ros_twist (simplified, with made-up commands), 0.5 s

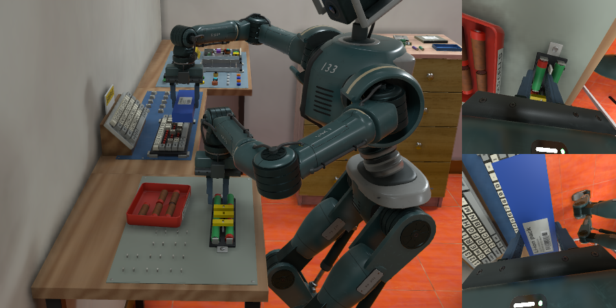R 428 -352 131, 0 0 -100, -98 18 0, 58. L 392 77 26, 1 1 -100, -98 18 -1, 25. Base. Camera 581 1320 711, -16 -90 -41, -99 17 1

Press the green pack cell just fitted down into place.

right_twist: {linear: {x: 0.000, y: 0.000, z: 0.000}, angular: {x: 0.00, y: 0.00, z: 0.00}}
right_gripper: {position: 0.049}
left_twist: {linear: {x: 0.003, y: -0.001, z: 0.031}, angular: {x: 0.00, y: 0.00, z: 0.00}}
left_gripper: {position: 0.021}
cmd_vel: {linear: {x: 0.000, y: 0.000}, angular: {z: 0.000}}
